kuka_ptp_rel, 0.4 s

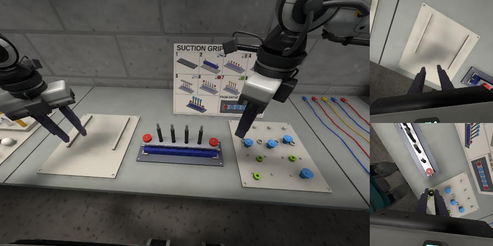R joints 113 38 -94 111 -69 93 19, 392 -138 164, 0 0 -100, 81 -59 0, 19. L joints 103 76 -94 112 96 -97 -109, 396 377 99, 0 0 -100, 57 -82 0, 38. Torso joints 335. Base. Head 3 47. Camera 149 5 445, 68 4 -74, 6 -100 0

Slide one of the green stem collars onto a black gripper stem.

R: PTP_REL {A1 -0.01, A2 -10.28, A3 3.81, A4 -8.79, A5 1.68, A6 3.01, A7 -13.72}
R: GRIP(0.2)
